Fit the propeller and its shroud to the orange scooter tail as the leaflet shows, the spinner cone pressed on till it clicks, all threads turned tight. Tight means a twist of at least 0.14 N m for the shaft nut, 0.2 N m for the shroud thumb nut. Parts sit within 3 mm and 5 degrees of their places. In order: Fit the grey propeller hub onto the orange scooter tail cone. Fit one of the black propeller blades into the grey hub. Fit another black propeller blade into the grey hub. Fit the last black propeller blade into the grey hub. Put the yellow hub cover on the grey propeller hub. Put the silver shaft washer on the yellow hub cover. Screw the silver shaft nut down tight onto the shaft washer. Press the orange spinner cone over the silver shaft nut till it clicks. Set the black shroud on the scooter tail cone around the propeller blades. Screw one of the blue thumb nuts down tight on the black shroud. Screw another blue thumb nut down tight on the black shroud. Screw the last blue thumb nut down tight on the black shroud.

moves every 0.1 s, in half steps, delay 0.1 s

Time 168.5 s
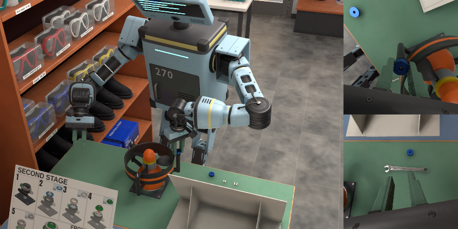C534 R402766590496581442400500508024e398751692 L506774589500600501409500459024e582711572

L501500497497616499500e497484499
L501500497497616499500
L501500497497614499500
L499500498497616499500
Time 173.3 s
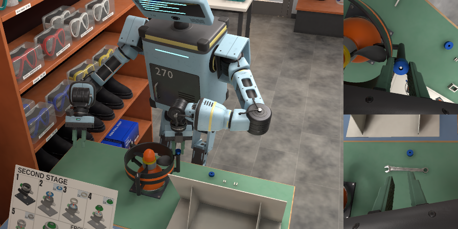C534 R402765589496581441400500508024e398750692 L507774588499600499600500492024e583720574

L503500501499616498500e498482494
L503500501499616498500
L503500501499616498500
L503500501499614498500
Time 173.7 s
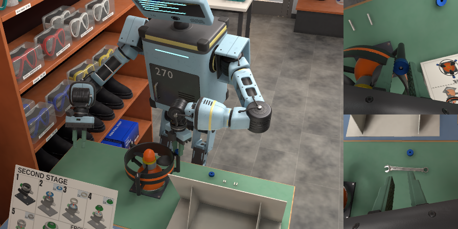C534 R402766589496581442400500508024e398751692 L506774589499600500557500418024e583717573

L503500501497614499500e497484497
L504500500497616499500
L504500499497616499500
L504500499497614499500
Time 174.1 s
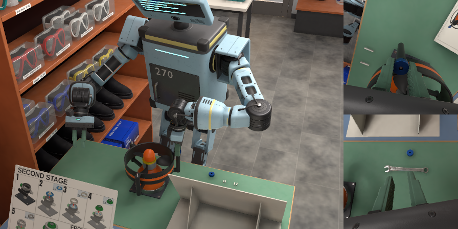C534 R402765589496581441400500508024e398751692 L506774589499600500473500404024e582714573

L504500499497614499500e497484497
L504500499497616499500
L502500499497616499500
L501500497497614499500
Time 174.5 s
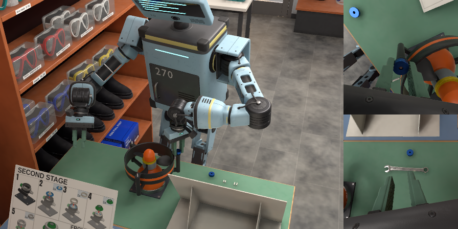C534 R402765589496581442400500508024e398751692 L506774589500600501409500459024e582711572

L501500497497616499500e497486499
L501500497497616499500
L501500497497614499500
L499500498497614499500
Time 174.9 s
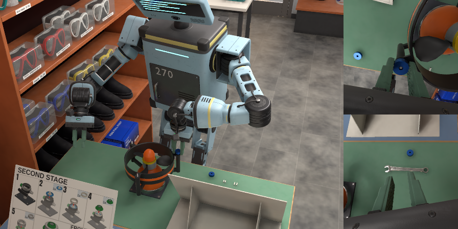C534 R402765589496581441400500508024e398750692 L507774589500600500410500545024e581709572

L499500498497616499500e497484497
L499500498497616499500
L499500498498608501500
L500500500498566501500
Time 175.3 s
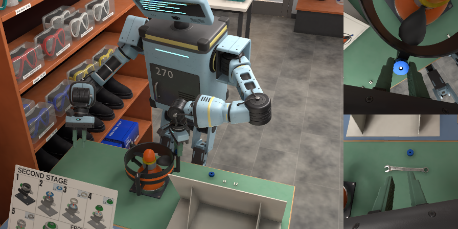C534 R402765589496581442400500508024e398750692 L507774589500600499477501597024e581707572

L498500501498522501500
hold
hold
L498500501498496501510
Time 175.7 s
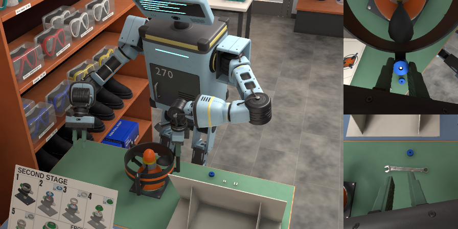C534 R402765589496581442400500508024e398750692 L507774589500600500506500600024e581706572

L498500501498486501509
L500500500500446500500
L502500499500406500500e500504500
L502500499500388500500
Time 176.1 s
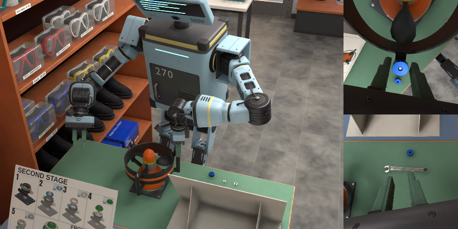C534 R402765589496581441400500508024e398750692 L507774589500600499488501599033e581707572

L500500500501384502500
L500500500501384502500
L500500500500384500500e500506500
L500500500500384500500
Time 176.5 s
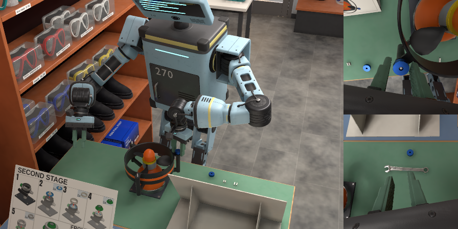C534 R402765589496581441400500508024e398751692 L507774589500600499416500555033e582709572

L500500500501386502500
L500500500503386501500
L500500500502384499500
L500500500500384500500e500506500
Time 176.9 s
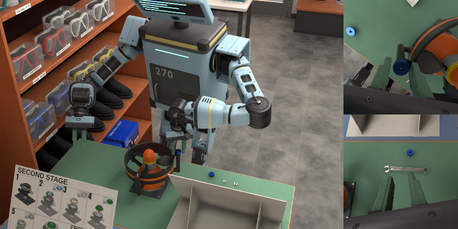C534 R402765589496581441400500508024e398751692 L507774589500600500405500470033e582711572

L500500500500384500500
L500500500501386502500
L500500500501386502500
L500500500500386500500
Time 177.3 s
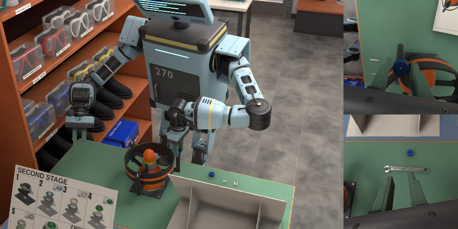C534 R402765589496581441400500508024e398751692 L507774589500600499462499407033e582714573

L500502500502384499500e501508502
L500500500501384502500
L500500500501384502500
L500500500503386501500
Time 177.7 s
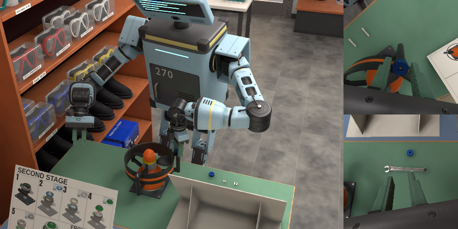C534 R402765589496581441400500508024e398750692 L507774589500600499548499412033e582716573

L500500500501386502500e501510502
L500500500500384500500
L500500500500384500500
L500500500501386502500
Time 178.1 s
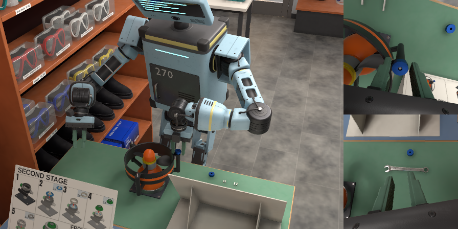C534 R402766589496581442400500508024e398751692 L507774589500600499598500481033e583719574

L500500500501386502500e501512504
L500500500501384502500
L500500500501394502467
L500502500502438499500
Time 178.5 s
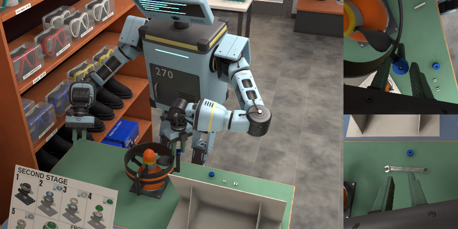C534 R402765589496581441400500508024e398751692 L507774589499600499578501563033e583723575

L500500500500492500500
L500500500500550500500
L500500500500594500500e500482494
L500500500498612501500
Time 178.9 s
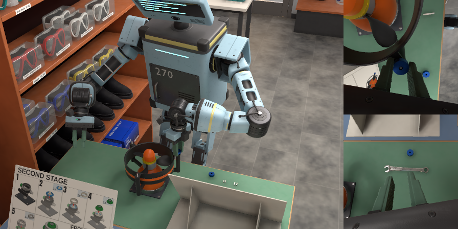C534 R402765589496581442400500508024e398751692 L507774589500600499570501571024e583724575

L500500500497616499500
L501500502499616498500
L501500502499616498500e499480496
L501500502499616498500
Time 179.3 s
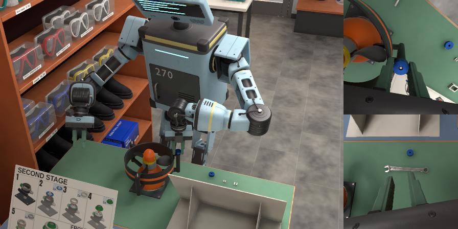C534 R402765589496581441400500508024e398751692 L507774588499600499600501492024e583720574

L503500501499614498500
L503500501499614498500
L503500501499616498500e496484495
L503500501497616499500
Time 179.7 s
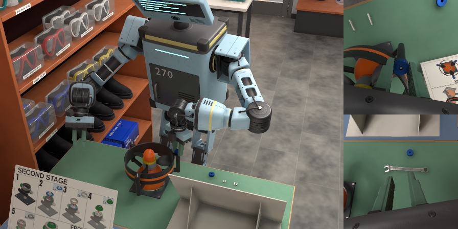C534 R402766589496581442400500508024e398751692 L506774589499600500558500418024e583717573

L503500501497616499500
L503500501497616499500
L502500499497614499500e497484497
L502500499497614499500
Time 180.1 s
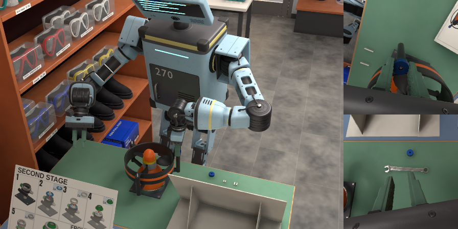C534 R402765589496581441400500508024e398751692 L506774589499600500473500404024e582715573

L504500499497616499500
L502500499497618499500
L502500499497612499500e497484497
L500500500500470500500
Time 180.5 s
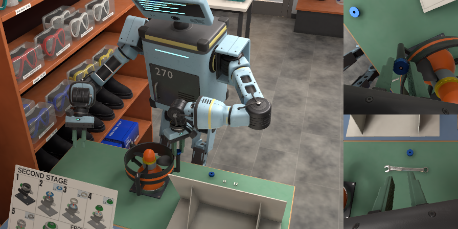C534 R402765589496581441400500508024e398751692 L507774589500600500409500458024e582712572

hold
hold
hold
hold
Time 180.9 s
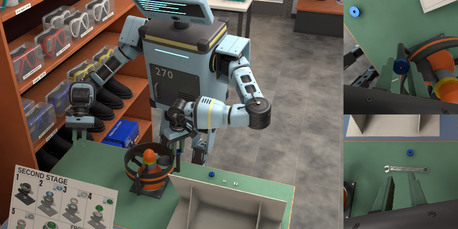C534 R402765589496581442400500508024e398751692 L506774589500600500415500448024e582712572

L502500499500508500500
L502500499500518500500
L502500499500516500500
hold
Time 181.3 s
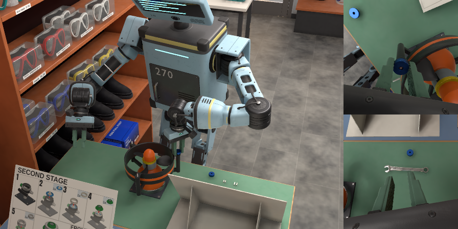C534 R402765589496581441400500508024e398751692 L507774589500600500412500452024e582712572

L500500500
hold
L500500500500504500514
hold
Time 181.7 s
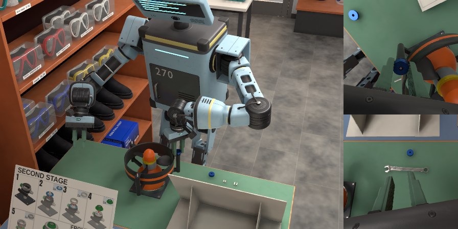C534 R402765589496581441400500508024e398751692 L507774589500600500411500454027e582712572

hold
hold
L500498500
L500484500
L502470499500498500500
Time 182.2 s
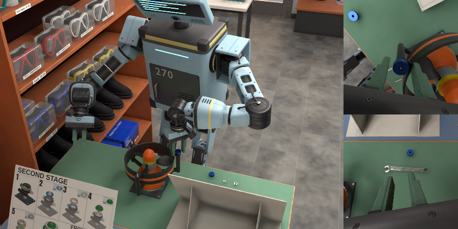C534 R402765589496581441400500508024e398751692 L507774589500600500411500455038e582712572

L510462492500490500500
L526466484500478500508
L554488479500450500500
L581514482500426500500
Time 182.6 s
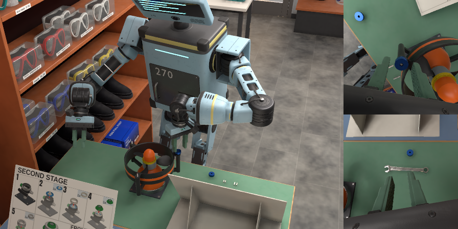C534 R402765589496581441400500508024e398751692 L509767587500600500415500447042e585708572

L590536495502422499500
L585550510500428500500
L574564521500438500500
L564574527500448500500
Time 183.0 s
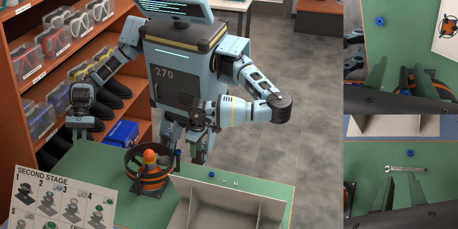C534 R402765589496581441400500507024e398751692 L528773586500600500456500410046e604710579

L553582527500458500500
L545584528500468500500
L535580525500476500500e517518517
L526572522500482500500
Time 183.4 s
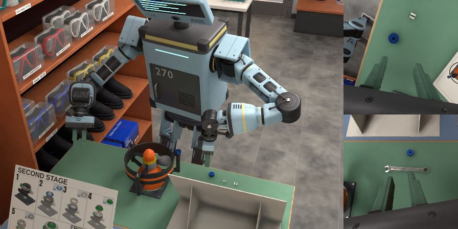C534 R402765589496581441400500508024e398751692 L540791592500600500488500401046e615716587

L518554514500488500500
L511534511500494500500
L504516505
hold
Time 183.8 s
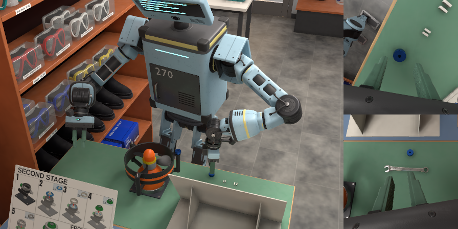C534 R402765589496581442400500508024e398751692 L544803596500600500498500400046e616719589

hold
hold
L500510500
L500522500
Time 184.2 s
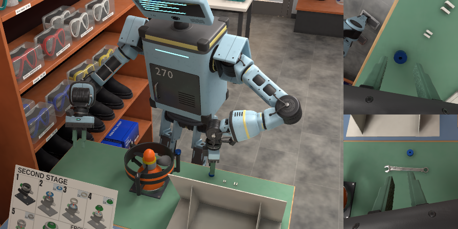C534 R402765589496581441400500508024e398751692 L545804596500600500498500400046e616719589

L500530500
L502532499
L502528499
L500522500
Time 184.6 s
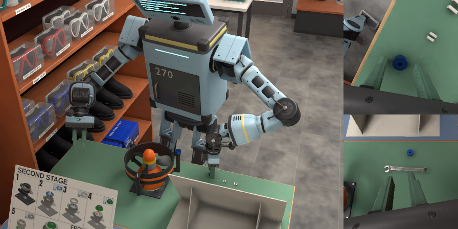C534 R402765589496581442400500508024e398751692 L545810596500600500498500400046e614722588

L500512500
hold
L500500500
L500500500500498500460
L500500500500500500460
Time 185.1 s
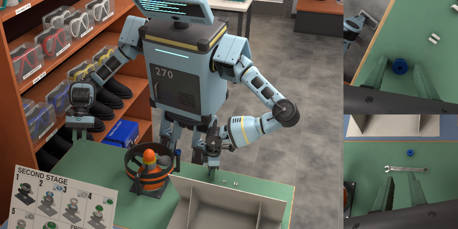C534 R402765589496581441400500508024e398751692 L545813596500600500498500400046e614723588

L500500500500500500460
L500500500500500500468
hold
hold
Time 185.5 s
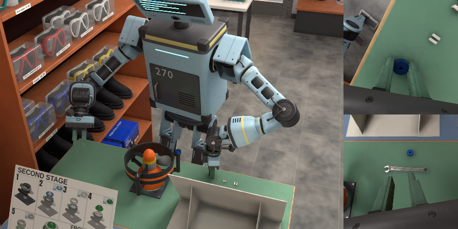C534 R402765589496581441400500508024e398751692 L545813596500600500498500400024e614723589

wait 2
L498482501
L496460501500498500500
L490436502500490500500
L480420503502480499500
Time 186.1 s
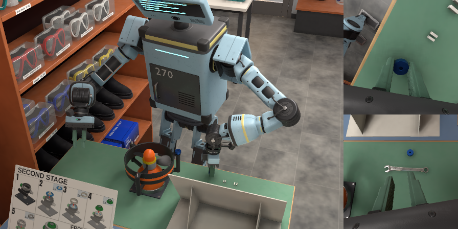C534 R402765589496581441400500508024e398751692 L544808596499600499498499400024e615722589

L465408505502472499500e484476480
L453406505502464499500e468480472
L440410506500458500500e448488464
L430416508500454500500
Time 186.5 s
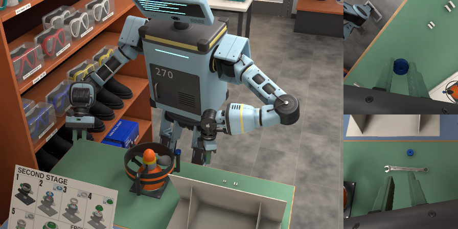C534 R402766589496581442400500508024e398751692 L537789597499600500520500402024e612717585

L419426508502448499500
L413436508502444499500
L405446509500442500500
L400454508500440500500
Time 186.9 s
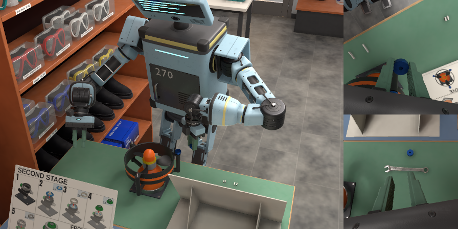C534 R402765589496581441400500508024e398751692 L520772598500600500556500417024e594716576

L397462510500438500500
L395470511500436500500
L392478509500434500500e387494501
L390486510501434502500
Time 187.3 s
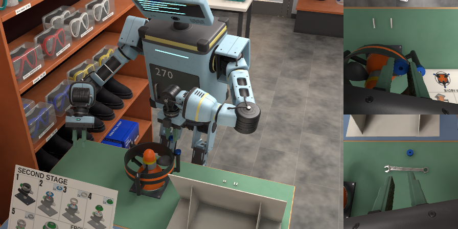C534 R402765589496581442400500508024e398751692 L497764600501600500587499452024e568716572

L390494510501432502500
L392504509499430503500
L398512509498432501500
L411520509500438500500
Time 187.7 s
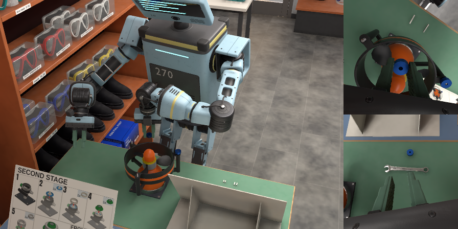C534 R402766589496581442400500508024e398751692 L473762602501600500600499502024e544717575

L436524505499452503500
L462520502499468503500
L483512500499484503500
hold
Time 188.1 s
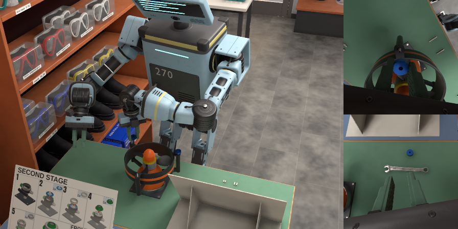C534 R402765589496581442400500508024e398751692 L458766604501600500593499538024e531719581

L501502497500500500500
L501500497
L500502500
L495506510
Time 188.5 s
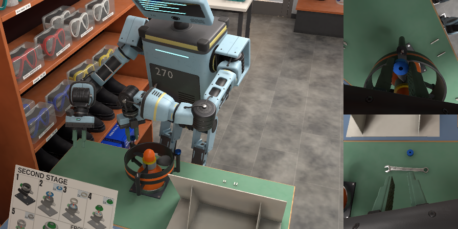C534 R402765589496581441400500508024e398751692 L457767604500600500592500540024e531720581

L494514517
L494516513
L497514508
L499512503
